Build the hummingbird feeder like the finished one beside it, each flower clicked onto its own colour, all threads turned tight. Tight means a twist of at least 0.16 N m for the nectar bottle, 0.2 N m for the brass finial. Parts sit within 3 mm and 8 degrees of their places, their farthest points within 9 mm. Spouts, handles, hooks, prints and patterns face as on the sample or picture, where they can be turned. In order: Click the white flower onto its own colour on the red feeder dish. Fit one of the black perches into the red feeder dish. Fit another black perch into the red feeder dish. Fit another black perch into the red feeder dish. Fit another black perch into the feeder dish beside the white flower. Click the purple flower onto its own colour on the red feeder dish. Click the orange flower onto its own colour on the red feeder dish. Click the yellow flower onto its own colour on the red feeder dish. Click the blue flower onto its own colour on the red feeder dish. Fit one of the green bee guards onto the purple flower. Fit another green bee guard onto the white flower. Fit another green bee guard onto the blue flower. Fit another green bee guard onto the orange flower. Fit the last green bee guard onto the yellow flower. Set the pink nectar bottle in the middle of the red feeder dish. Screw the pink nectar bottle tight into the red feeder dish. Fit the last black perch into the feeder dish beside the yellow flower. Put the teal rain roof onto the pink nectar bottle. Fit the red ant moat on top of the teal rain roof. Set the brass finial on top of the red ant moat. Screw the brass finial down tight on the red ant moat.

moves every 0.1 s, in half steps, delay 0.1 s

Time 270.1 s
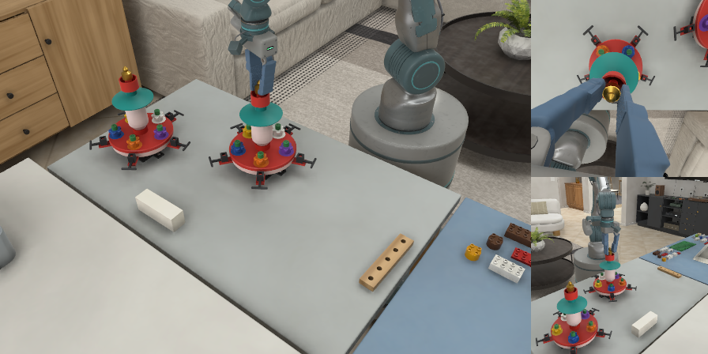C542 R491665515500600500442500582024e581570549

hold
hold
R503500503500492500500
R499500501500460500500
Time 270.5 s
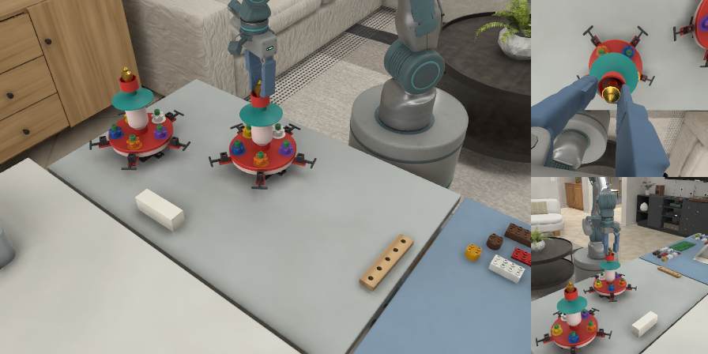C542 R491665514500600500442500581036e581570549

R493500498500426500500
R493502493500402500500
R496502490500390500500
R499500487500386500500
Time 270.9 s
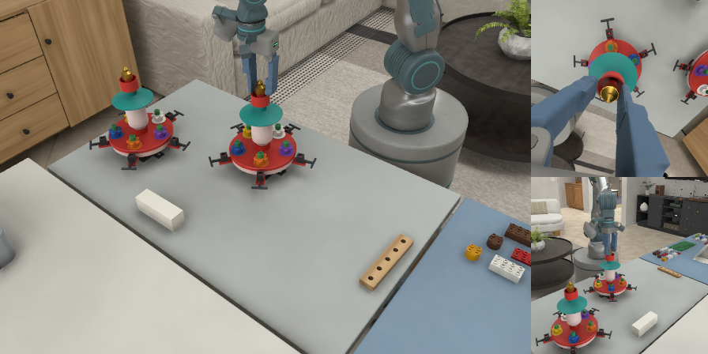C542 R490665513500600500407500536036e579570549

R504500486500386500500
R507500486500384500500
R511500488499384501500
R512500489499386501500
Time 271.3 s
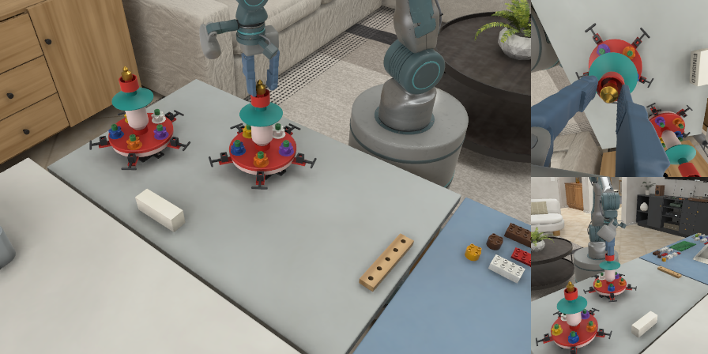C542 R490665510501600500412501453036e578571548

R515500492500386500500
R516500494500384500500
R519500497500384500500
R520500501500384500500
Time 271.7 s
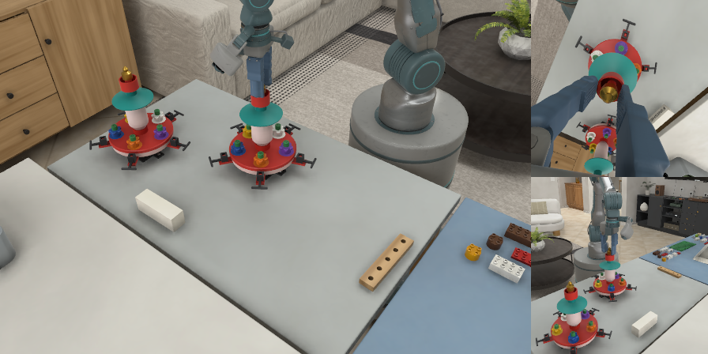C542 R492665508500600500477500403036e580570548

R517500504500386500500
R515500508499386499500
R515500511499384499500
R515500514500384500500
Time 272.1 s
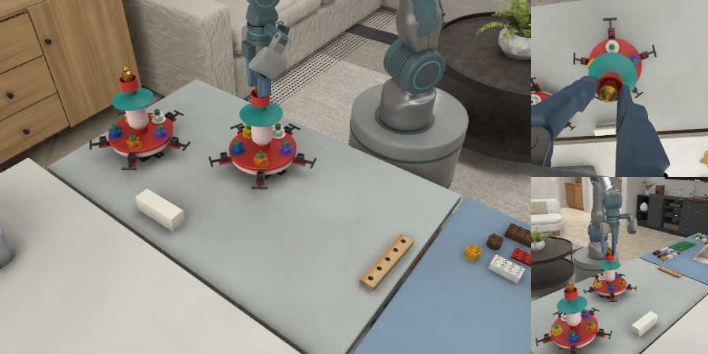C542 R496665509500600500559499419036e583570549

R510500515500386500500
R506500516500386500500
R505500517500388500500
R503500516501396501500
